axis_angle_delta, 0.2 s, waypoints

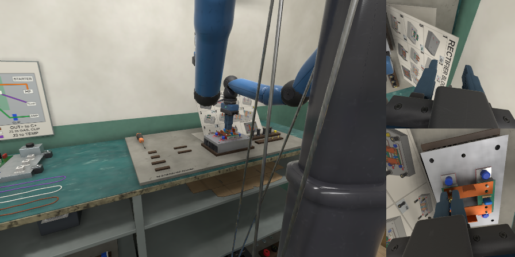R 519 76 114, 1 1 -100, -92 -38 -2, 8. L 610 215 369, 54 0 -84, 78 36 51, 46. Base. Camera -429 287 386, 96 -3 -28, -3 -100 -1

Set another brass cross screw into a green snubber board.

right position: 0.0 -0.1 -0.3; gripper: 0.0
left position: 0.0 0.0 0.0
base: 0.0 0.0 0.0
